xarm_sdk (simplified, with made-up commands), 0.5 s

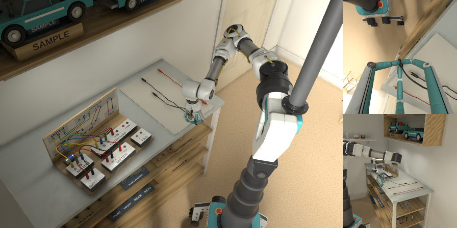R 307 -307 853, -15 -21 -97, 85 -53 -2, 6, tips 0 -7 199, 10 5 199, -9 5 199. Base. Camera 284 821 2107, 9 -67 -73, -98 -19 4
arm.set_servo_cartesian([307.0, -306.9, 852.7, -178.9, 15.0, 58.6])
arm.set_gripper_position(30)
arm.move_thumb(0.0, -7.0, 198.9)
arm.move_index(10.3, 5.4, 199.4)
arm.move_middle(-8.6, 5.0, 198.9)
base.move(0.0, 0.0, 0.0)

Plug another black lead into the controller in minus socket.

arm.set_servo_cartesian([371.2, -351.1, 965.3, -180.2, 6.8, 72.0])
arm.set_gripper_position(0)
arm.move_thumb(0.0, 4.6, 194.7)
arm.move_index(-7.7, -3.6, 192.4)
arm.move_middle(7.4, -1.0, 192.9)
base.move(-0.1, 0.0, 0.0)
